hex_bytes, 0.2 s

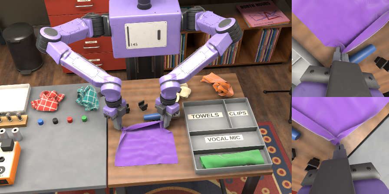R -147 1156 938, 6 99 -16, -59 -10 -80, 2. L 57 1156 948, -8 99 -15, -72 5 70, 6. Base. Camera 1177, -2 72 69, 100 2 0

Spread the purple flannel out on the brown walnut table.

7E37EA80782B7BC7E5F7C7F28138017F679F824F26800800800
